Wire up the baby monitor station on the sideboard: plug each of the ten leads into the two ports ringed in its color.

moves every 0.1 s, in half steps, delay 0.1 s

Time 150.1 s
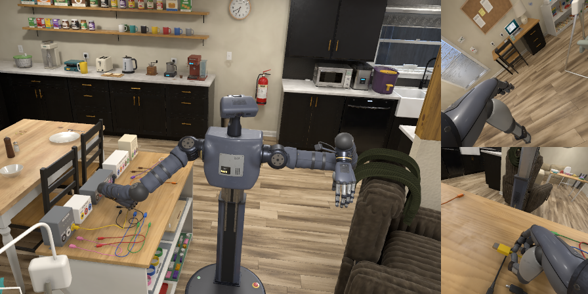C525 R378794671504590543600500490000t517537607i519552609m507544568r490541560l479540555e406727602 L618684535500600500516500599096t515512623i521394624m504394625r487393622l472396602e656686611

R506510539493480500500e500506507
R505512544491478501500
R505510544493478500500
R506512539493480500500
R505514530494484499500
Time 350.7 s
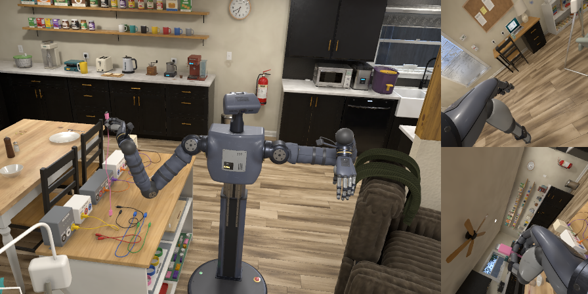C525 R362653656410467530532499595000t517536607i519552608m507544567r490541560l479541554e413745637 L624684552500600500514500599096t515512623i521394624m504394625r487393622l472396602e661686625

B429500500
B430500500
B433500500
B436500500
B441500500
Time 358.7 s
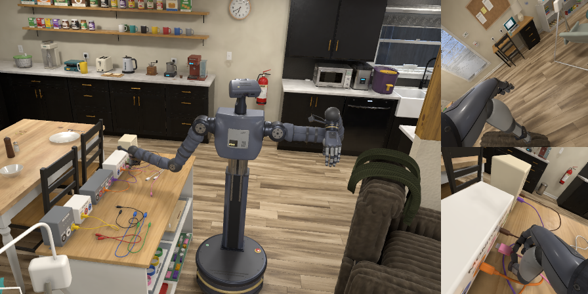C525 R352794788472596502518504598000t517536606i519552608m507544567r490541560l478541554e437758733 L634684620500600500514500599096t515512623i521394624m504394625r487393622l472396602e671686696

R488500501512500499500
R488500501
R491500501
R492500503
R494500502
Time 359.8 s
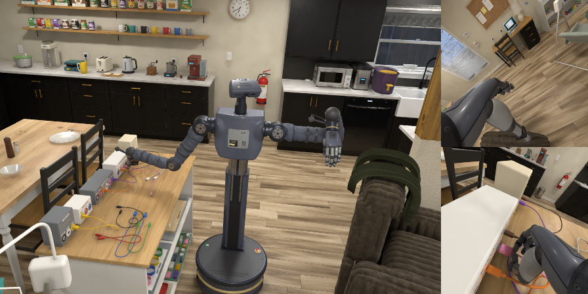C525 R349795789472596507518499598000t516536606i519553608m507544567r490541560l478541554e435757734 L634685619500600500514500599096t515512623i521394624m504394625r487393622l472396602e671686696

R493500500t502506498i501494497l501500499
R490498499t502509496i502491495m500500498r499501498
R486498500t502510495i502490494m500500497r499501498l500501498
R483498499i502490493r500501498
R478498500r500501498l500501498
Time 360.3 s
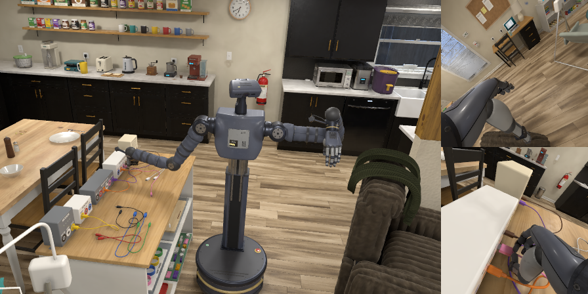C525 R349795789472596506518499598000t516537607i519553609m507544565r490542558l479541553e434756734 L634685619500600500514500599096t515512623i521394624m504394625r487393622l472396602e671686696

R474496500m500501499
R471496500
R468496499
R468498499
hold
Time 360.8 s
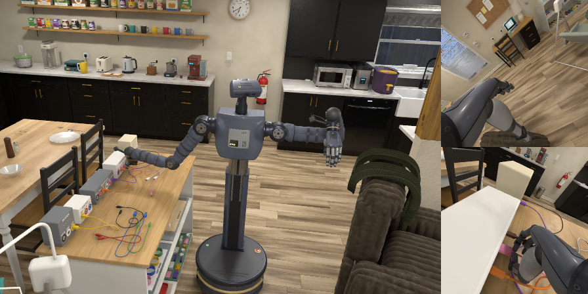C525 R347795789473596507519499598000t517537607i520553609m507545563r490543557l478542551e432755735 L635685619500600500514500599096t515512623i521394624m504394625r487393622l472396602e671686696

R472498502
R485500503
R495500503
R501500502
R504500499
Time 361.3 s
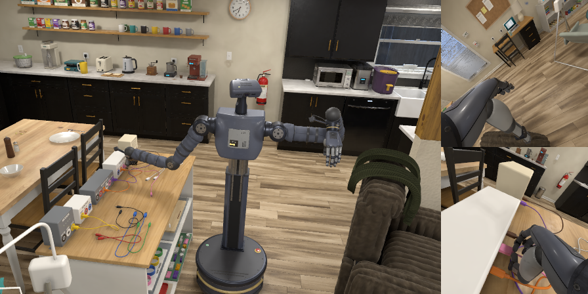C525 R347794789472596507518499598000t517537607i520553608m507545563r490543557l478542551e433756735 L634685619500600500514500599096t515512623i521394624m504394625r487393622l472396602e671686696

R504500499
Rt501507496i500492495m500500499r500500499
Rt501508496i501491495
Rt501509495i501490494
Rt501510495
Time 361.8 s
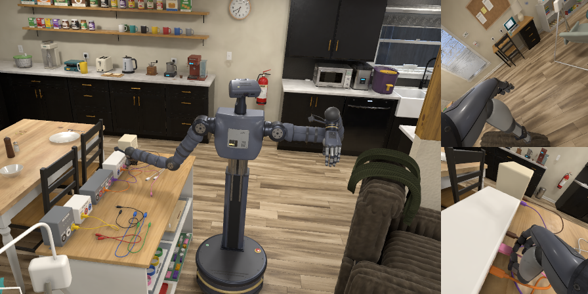C525 R348794789472596507518499598000t518537607i520553609m507545563r490543556l478542551e434756734 L634684620500600500514500599096t515512623i521394624m504394625r487393622l472396602e671686696

Rt500506496i497493495m500499503r500499502l500499501
R497498499t500499499i497501497m500498507r500499503l501499503
Rt500495500i497509499m500499507r500498508l501497506
Rt500494500i498511499m500499508r500499505l501498507
R503496501t500494500i498509500m499500506
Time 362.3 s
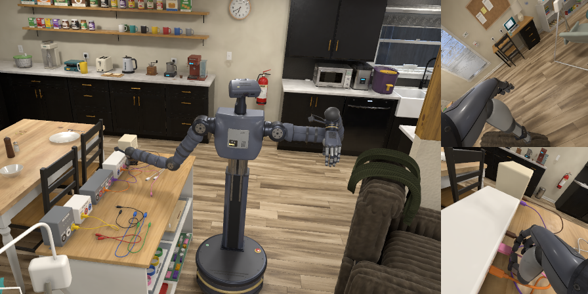C525 R348794789472596507518499598000t518535606i520555607m507543568r490541560l479540554e434756734 L634684620500600500514500599096t515512623i521394624m504394625r487393622l472396602e671686696

R506492501t500498500r500500502
R512482499r500500502l500500501
R519470497l500500501
R531462489500498500500i500499501r500500502
R542458480500494500500
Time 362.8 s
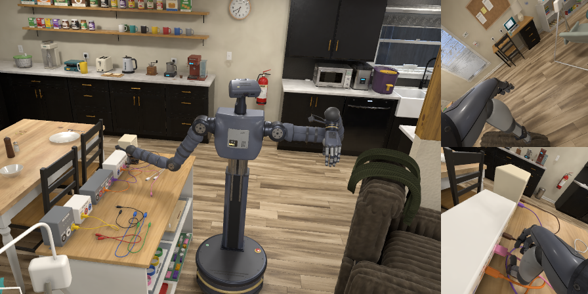C525 R350790789472596507518499598008t518531606i518564607m506543574r490541564l479539559e435757734 L634684620500600500514500599096t515512623i521394624m504394625r487393622l472396602e671686696

R544462461500488500500
R540472440498482501500
R531486420497474502500e555526471
R524494405497468502500e561524472
R520498396498464501500e559520470
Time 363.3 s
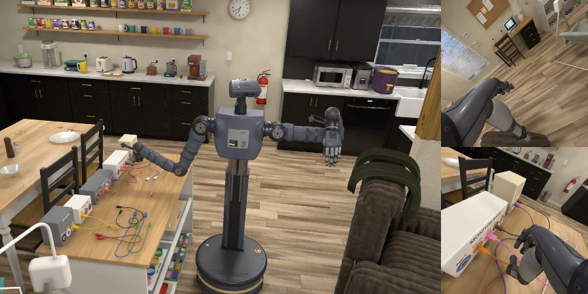C525 R360782776470595502505500600007t518531606i518563608m506543574r490541566l479539560e447763727 L634685620500600500514500599096t515512623i521394624m504394625r487393622l472396602e671686696

R518498392498460501500e557516470
R519500394497458502500e554514476
R517500395496458501500e550512481
R517500395497458499500e545508485
R517498395497456499500e543506489
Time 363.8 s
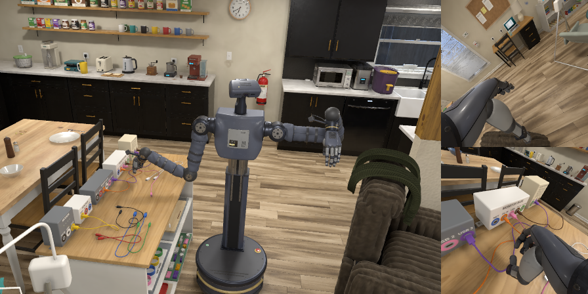C525 R366782747470595489469501595007t518531606i518563608m506543574r490541566l479539560e462768720 L634685619500600500514500599096t515512623i521394624m504394625r487393622l472396602e671686696

R517500395497456499500e538504492
R517500395497454499500e532504493
R517500395497454499500e527502497
R517498395497454499500e521502498
R516498394497454499500e513500498
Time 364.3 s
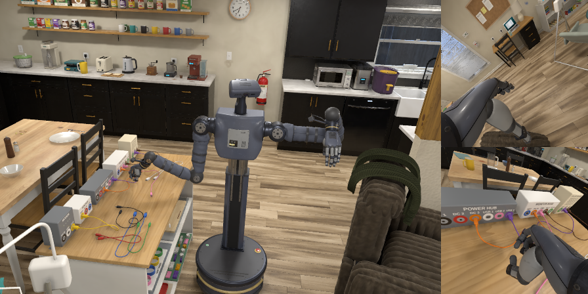C525 R371781719478595477433503574007t518531606i518563608m506543574r490541566l479539560e472769718 L634685619500600500514500599096t515512623i521394624m504394625r487393622l472396602e671686696

R516500394497454499500
R517500395497454499500
R517500395497454499500
R519500394497454502500
R517500395497454502500
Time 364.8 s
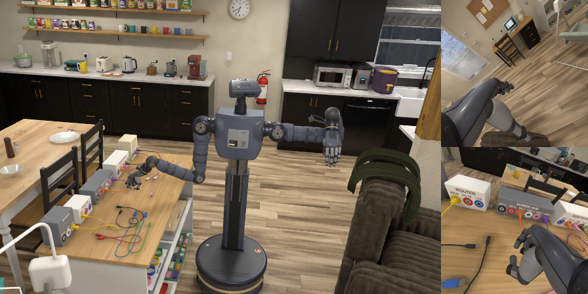C525 R376781690491595469409504540007t518531606i518563608m506543574r490541566l479539560e474769717 L634684619500600500514500599096t515512623i521394624m504394625r487393622l472396602e671686696

R517500395497456502500e477500513
R517498398497458502500e456500539
R517500410497464502500e445498551
R513500422497468502500e442494546
R511500433497472502500e445490534
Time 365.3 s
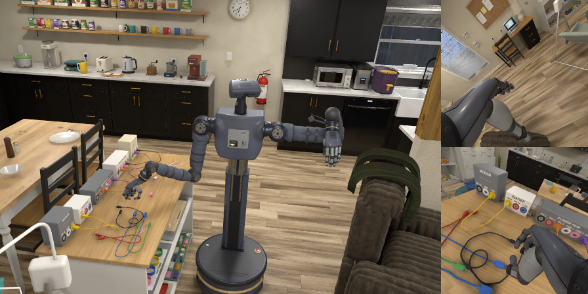C525 R382781663501594465400502502007t518531606i518563608m506543574r490541566l479539560e466769722 L634685619500600500514500599096t515512623i521394624m504394625r487393622l472396602e671686696

R510498443497476502500e453490524
R509498451497480502500e467492508
R507500460498484501500e481494496
R506498472498490501500
R503498483498494501500
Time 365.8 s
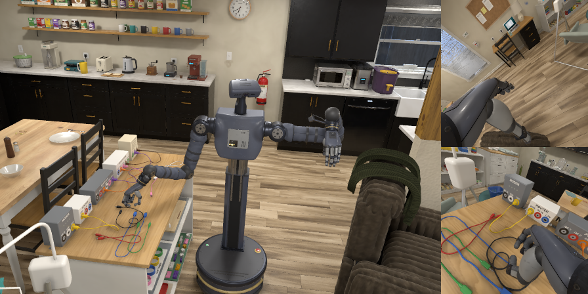C525 R385781648507593465402500481007t518531606i518563608m506543574r490541566l479539560e455766726 L634684619500600500514500599096t515512623i521394624m504394625r487393622l472396602e671686696

R502500492
hold
hold
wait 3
R499500503
hold
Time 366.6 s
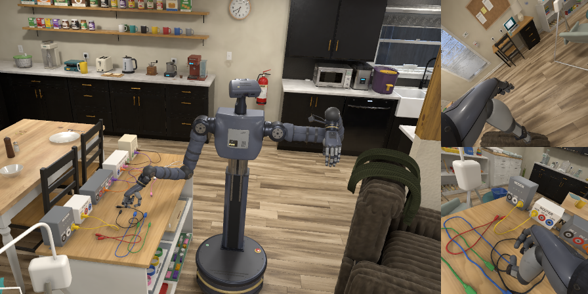C525 R385781645508593464402500479007t518531606i518563608m506543574r490541566l479539560e455766725 L634685619500600500514500599096t515512623i521394624m504394625r487393622l472396602e671686696

hold
hold
B497500500
B490500500
B479500500
B467500500
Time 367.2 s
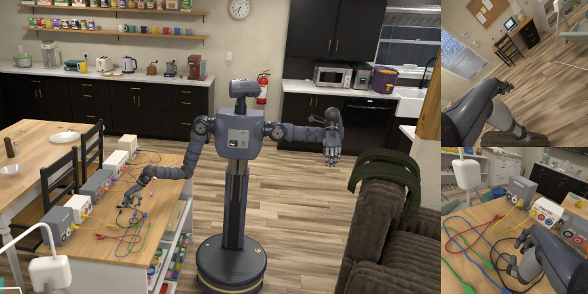C525 R386781647508593465402500479007t518531606i518563608m506543574r490541566l479539560e455766727 L634685620500600500514500599096t515512623i521394624m504394625r487393622l472396602e671686698

B456500500
B447500500
B440500500
B436500500
B433500500
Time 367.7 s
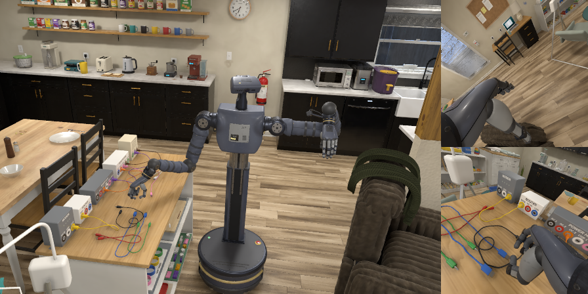C525 R389781671508593464402500479007t518531606i518563608m506543574r490541566l479539560e459766751 L638685645500600500514500599096t515512623i521394624m504394625r487393622l472396602e675686721

B433500500
B434500499
B438500499
B443500500
B451500500
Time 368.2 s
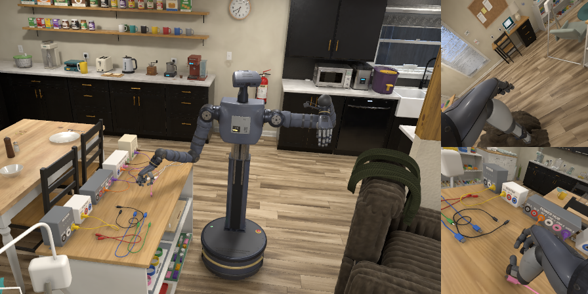C525 R394781706507593464402500479007t518531606i518563608m506543574r490541566l479539560e464766785 L643684680500600500515500599096t515512623i521394624m504394625r487393622l472396602e680686756

B460500500
B470500500
B481500500
hold
hold
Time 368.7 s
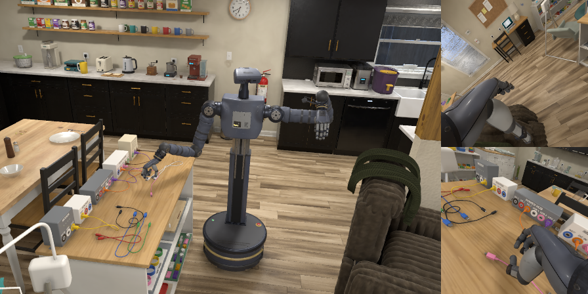C525 R397780726507593464402500479007t518531606i518563608m506543574r490541566l479539560e466766805 L646684700500600500515500599096t515512623i521394624m504394625r487393622l472396602e683686775

hold
hold
hold
R501500502i500499500
R503508493499500506500t500505500i500494500
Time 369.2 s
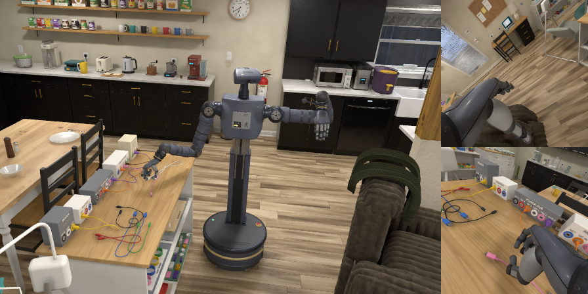C525 R397781725508593464402500479007t518531606i518563608m506543574r490541566l479539560e466766805 L645685699500600500515500599096t515512623i521394624m504394625r487393622l472396602e683686775

R503518483497500514500
R508528476497500521500e520506516
R510532472495500525500e514504524
R512534471494500528500t500501500e512504526
R511536469493500529500t500498499i501498498e514502517
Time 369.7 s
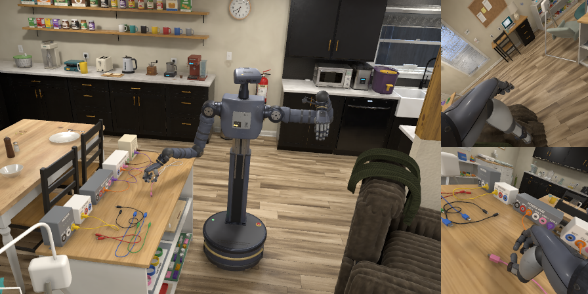C525 R398786720495592462403486479000t518536606i518558609m506543574r490541566l479539560e470767807 L646685699500600500515500599096t515512623i521394624m504394625r487393622l472396602e683686775

R510536467493500529500t500501498i501495497m500500498r500500498l500500498e515504509
R511536469494500528500t500500499i500498499m501500500r500499500l501500500e517504501
R510530475495500522500t500504499i500497499m500500499r500500499l500500499e516504495
R508524480497500517500t500500501i500503501m500500501r500500501l500500501e513502494
R504526488497500509500t500500501e499500498
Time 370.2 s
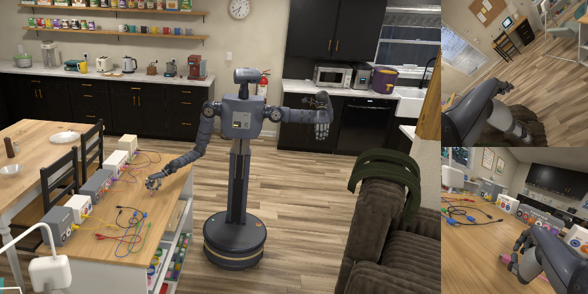C525 R400795712473586457410462480000t518537605i519555607m506543573r490540565l479539559e474768809 L645685699500600500515500599096t515512623i521394624m504394625r487393622l472396602e683686775

R499530496e487498506
R491522501e483496504
R487510499e484496498
R482500498501500494500i499500501
R481500496504500488500i499500500
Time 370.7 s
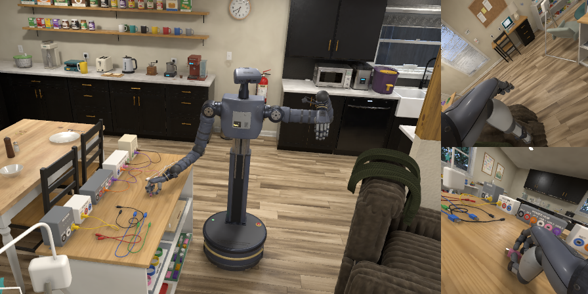C525 R399800710469584456412457481000t518536606i519558607m506543574r490540566l478539560e471767809 L646684699500600500515500599096t515512623i521394624m504394625r487393622l472396602e683686775

R482500498506500479500t500504498i500497498m500500499r500500499l500500499
R483500497507500471500i501496498m500500497r500500498l501501498
R483502497508500466500t500503499r500500497l501500497
R485502495507500464500t500502500m500500497r500500497
R486502497506500462500t500502500i500497499m500500497r500500497l500500498
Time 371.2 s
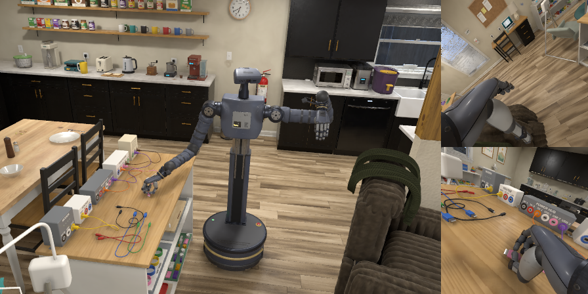C525 R395800710487591461405478479000t518540604i519556607m506543571r490541564l479540558e461764807 L645684699500600500515500599096t515512623i521394624m504394625r487393622l472396602e683686775

R486500497507500464500t500503499i500497498m500500497r500500497l500500498
R488500496508498468500t499496502i499503502m500500505r500501503l500500503
R491498497505498475500l500500503
R494492499
R498484504500500500500t500495501i500504500r499500502l500500502
